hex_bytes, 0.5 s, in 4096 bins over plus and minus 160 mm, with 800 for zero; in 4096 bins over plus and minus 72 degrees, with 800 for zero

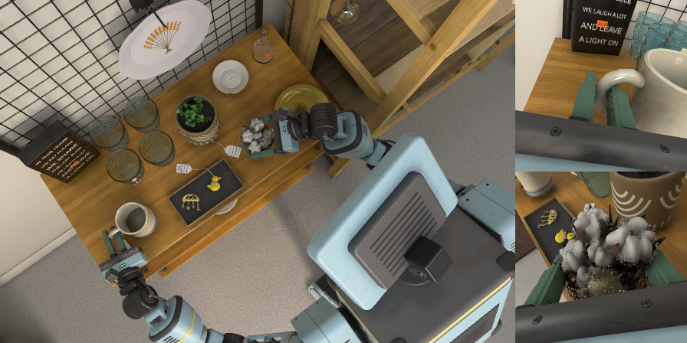R -6 1279 333, -85 52 -11, -12 1 99, 78. L -399 1323 82, -48 16 86, 88 1 48, 14. Camera 1399, 0 98 19, 100 0 0

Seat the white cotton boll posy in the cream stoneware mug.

9D07A46A97E07FA8044F3C0183975D7F08027FAFFB
